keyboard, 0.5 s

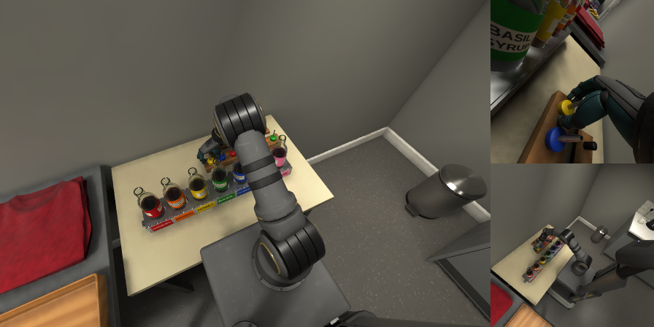R -138 687 485, 0 100 0, -97 0 -26, 35, tips 12 15 105, 18 63 106, 4 61 106. Base. Camera 733, 0 83 56, 100 0 0

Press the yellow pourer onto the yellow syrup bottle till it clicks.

> f1 x26 thumb 0 5 0 index 0 -10 0 middle 0 -6 0
